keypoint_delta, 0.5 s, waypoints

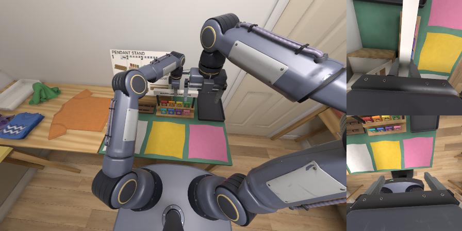R 110 337 316, 0 100 0, 100 0 -9, 110. L 17 545 571, 0 100 0, -9 0 -100, 26. Base. Head 5 55. Camera 759, 0 82 57, 100 0 0

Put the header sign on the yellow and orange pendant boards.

R500500500 L501511502502500526498499475 B500500500 E500500
